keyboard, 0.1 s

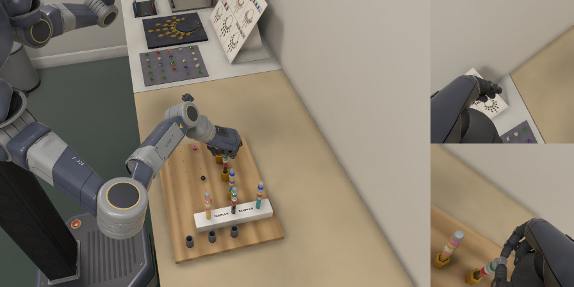R 20 825 701, 2 100 6, 98 -3 21, 3, tips 18 34 106, 19 58 107, 7 45 62, -10 43 56, -22 42 51. L -157 557 1147, 0 100 0, -97 0 -23, 96, tips 15 12 123, 21 -106 124, 4 -106 125, -13 -107 122, -28 -104 102. Base. Camera 974, -1 74 67, 100 1 0

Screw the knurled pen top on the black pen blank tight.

R> r1 s1 e11 x3
